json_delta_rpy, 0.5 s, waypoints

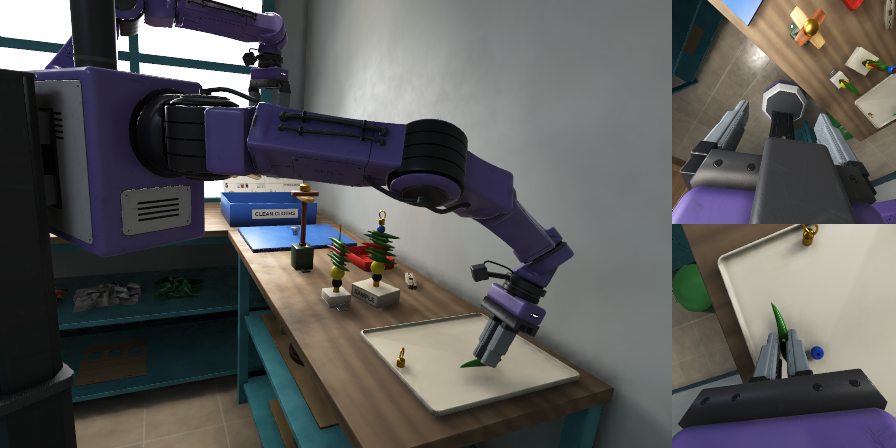R 425 -565 47, -29 24 -93, 65 76 0, 14. L 523 92 443, 0 0 -100, 0 -100 0, 94. Base. Camera -279 -709 426, 80 56 -23, 58 -81 6

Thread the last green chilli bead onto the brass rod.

{"right": {"position": {"x": 33.2, "y": 110.0, "z": 84.5}, "rotation": {"roll": -0.1, "pitch": -0.3, "yaw": 27.8}, "grip": 0.09}, "left": {"position": {"x": 0.0, "y": 0.6, "z": 0.2}, "rotation": {"roll": -0.1, "pitch": 0.0, "yaw": 0.0}}}
